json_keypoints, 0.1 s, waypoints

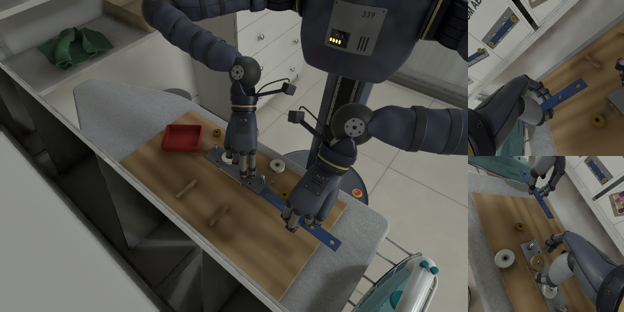R 464 -103 942, 0 0 -100, 90 43 0, 55, tips 15 12 124, 24 82 126, 6 82 125, -10 40 66, -21 39 60. L 557 69 974, 0 0 -100, -99 17 0, 20, tips 15 -30 124, 24 -65 126, 6 -65 126, -10 -43 56, -22 -42 51. Base. Camera 859 129 1536, -52 -36 -78, -52 85 -5
{"right": {"points": [464.0, -102.6, 1062.1, 430.1, -119.2, 942.1, 498.2, -86.8, 942.0], "thumb": [15.0, 11.9, 124.4], "index": [24.0, 82.1, 125.7], "middle": [5.9, 82.3, 125.2], "ring": [-9.7, 40.0, 66.0], "little": [-21.2, 38.9, 59.5]}, "left": {"points": [556.8, 69.1, 1094.0, 537.0, 72.2, 974.0, 576.7, 65.5, 974.1], "thumb": [14.6, -29.8, 124.0], "index": [23.7, -64.8, 125.7], "middle": [6.2, -65.5, 125.5], "ring": [-9.9, -42.9, 55.6], "little": [-22.1, -42.2, 51.1]}, "base": [0.0, 0.0, 0.000]}

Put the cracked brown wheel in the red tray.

{"right": {"points": [464.3, -102.5, 1038.1, 430.0, -119.3, 918.2, 498.3, -86.7, 918.0], "thumb": [15.1, 11.7, 124.4], "index": [24.0, 82.3, 125.7], "middle": [5.8, 82.4, 125.2], "ring": [-9.8, 40.2, 65.5], "little": [-21.4, 39.9, 58.1]}, "left": {"points": [556.5, 68.5, 1094.2, 543.5, 70.5, 974.2, 569.2, 66.1, 974.2], "thumb": [15.5, -36.9, 122.5], "index": [23.0, -61.5, 123.9], "middle": [5.9, -63.1, 123.6], "ring": [-10.0, -42.7, 55.7], "little": [-21.8, -42.2, 51.2]}, "base": [-0.3, 0.0, 0.000]}
